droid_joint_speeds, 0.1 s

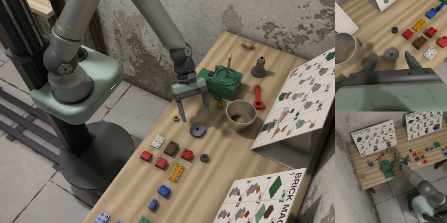R joints -57 30 -35 122 125 -26 116, 526 102 852, 51 -42 -75, -63 -77 0, 78. Torso joints 426. Camera 787 -477 1765, -32 48 -82, 86 51 -3

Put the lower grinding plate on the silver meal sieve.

[0.09, 0.39, -0.08, -0.07, -0.13, 0.34, 0.23, 0.29, 0.000]
